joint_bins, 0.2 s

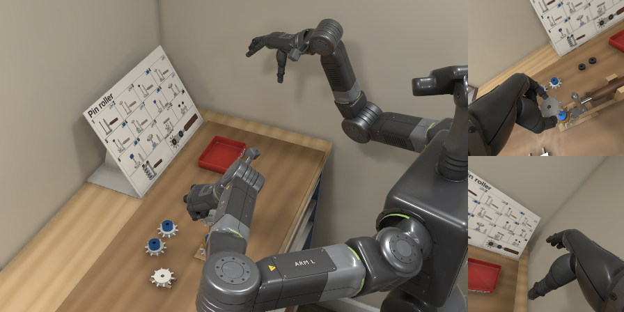R joints 68 13 -17 100 14 -102 19, 597 -182 331, 38 -1 -92, 92 0 38, 96, tips 15 -12 123, 21 106 124, 4 106 125, -13 107 122, -28 104 102. L joints 116 61 -112 125 63 -69 88, 456 232 153, 4 -15 -99, -97 -26 0, 24, tips 15 -18 125, 15 -70 126, 7 -44 65, -9 -40 58, -21 -41 53. Torso joints 314. Base. Camera -148 914 1100, 47 -61 -64, -78 -62 1

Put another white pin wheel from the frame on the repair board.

129 128 128 128 128 128 128 255 128 128 128 128 128 128 128 128 128 128 128 128 128 128 128 140 125 130 123 143 124 120 22 128 128 128 128 128 128 128 127 127 127 128 128 128 127 127 127 128 128 128
